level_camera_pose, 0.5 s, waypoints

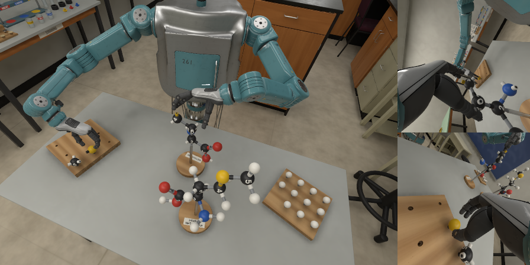R -414 697 503, 6 99 -13, 99 -7 -12, 43, tips 15 18 124, 24 76 126, 6 75 125. L -5 496 487, -46 86 -23, 84 33 -43, 96, tips 15 11 123, 24 -105 124, 7 -105 126. Base. Camera 779, 4 77 64, 100 -5 0
R397674376506599487599493488043t500500500i500500500m500500500 L499624372454586477584533457096t500500500i500500500m500500500 B500500500

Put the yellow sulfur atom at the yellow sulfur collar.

R396680375506599487599493488044t499500500i500500499 L496630370456587476585531457096t500500501i500501501
